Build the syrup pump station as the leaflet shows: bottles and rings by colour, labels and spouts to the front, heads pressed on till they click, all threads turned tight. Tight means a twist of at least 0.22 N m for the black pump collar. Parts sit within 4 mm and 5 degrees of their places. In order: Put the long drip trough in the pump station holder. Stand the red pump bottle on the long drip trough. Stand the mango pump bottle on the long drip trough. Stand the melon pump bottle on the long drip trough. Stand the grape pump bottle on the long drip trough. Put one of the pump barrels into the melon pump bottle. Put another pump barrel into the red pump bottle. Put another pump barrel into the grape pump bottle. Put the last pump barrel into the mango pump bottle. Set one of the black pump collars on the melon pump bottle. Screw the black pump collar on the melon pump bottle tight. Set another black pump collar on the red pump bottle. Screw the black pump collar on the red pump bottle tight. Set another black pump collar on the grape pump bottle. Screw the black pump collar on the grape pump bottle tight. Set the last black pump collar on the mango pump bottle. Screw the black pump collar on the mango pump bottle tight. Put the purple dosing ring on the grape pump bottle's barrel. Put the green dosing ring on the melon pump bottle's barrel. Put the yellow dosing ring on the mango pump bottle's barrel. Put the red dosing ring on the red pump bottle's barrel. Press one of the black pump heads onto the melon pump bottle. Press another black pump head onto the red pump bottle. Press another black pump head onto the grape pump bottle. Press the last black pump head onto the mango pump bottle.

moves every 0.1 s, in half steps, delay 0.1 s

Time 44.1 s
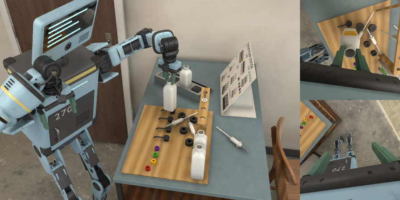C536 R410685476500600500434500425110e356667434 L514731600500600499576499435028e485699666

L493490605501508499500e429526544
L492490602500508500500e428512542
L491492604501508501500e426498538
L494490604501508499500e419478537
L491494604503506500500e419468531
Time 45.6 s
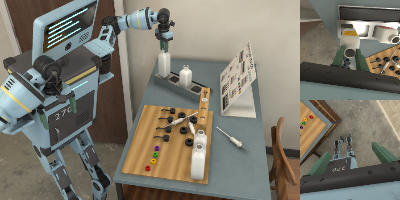C536 R410685476500600500434500425110e356667434 L510731685500600499560499420028e434689686

L498506520
hold
hold
hold
L500508497
L500516494501500501500
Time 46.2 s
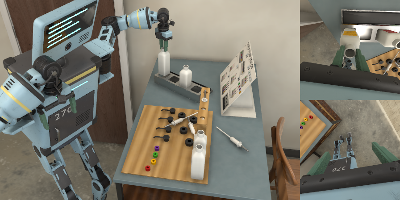C536 R410685476500600500434500425110e356667434 L510732689500600499558499419028e433689686

L501520496
L501518499e500512503
L500512500
hold
hold
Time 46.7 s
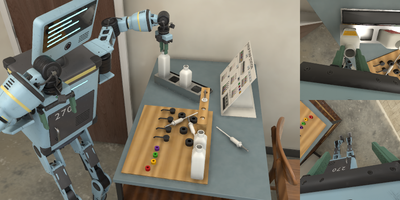C536 R410684476500600500434500425110e356666434 L510736688500600500559500419028e433691687

hold
L500510500
L500524500
L500540500
L500546500
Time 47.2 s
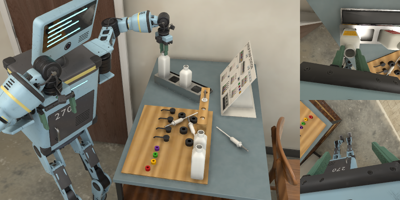C536 R410685476500600500434500425110e356667434 L510739688499600500558500419028e433692687

L500538500
L500524500
L500510500
L500502500
hold
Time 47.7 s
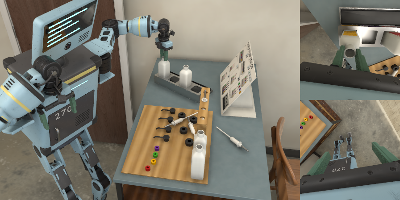C536 R410685476500600500434500425110e356667434 L510747688500600500558500419028e433694687

hold
L500502500500500500517
hold
hold
hold
L500490500
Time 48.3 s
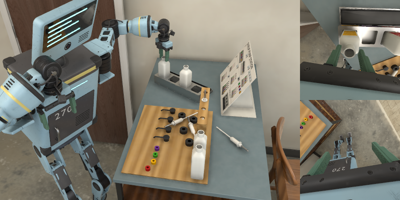C536 R410685476500600500434500425110e356667434 L510748688500600500558500419045e433694687

L500476500e499500499
L500464497e501498499
L503454491
L508458474
L515476448
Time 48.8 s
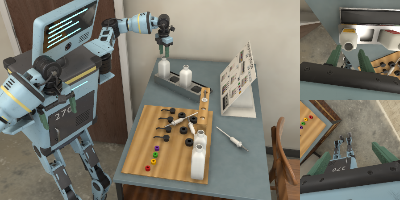C536 R410684476500600500434500425110e356667434 L510739687500600500559500419045e433692687

L521498430
L524514421e528506499
L522522433e528510499
L515522454
L506516476
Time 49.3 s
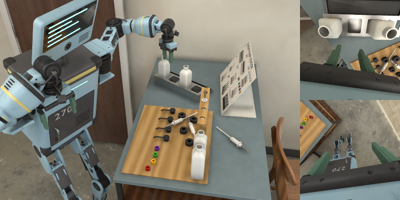C536 R410685476500600500434500425110e356667434 L515741669499600500558500419045e440692686

L501508490
hold
hold
hold
B496498500
B486493500
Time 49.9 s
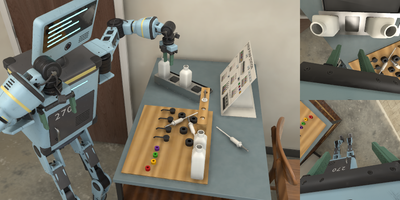C536 R410685476500600500434500425110e356667434 L516742667499600500558500419045e441692686

B477488499
B475486499
B483491500
L504500498
hold
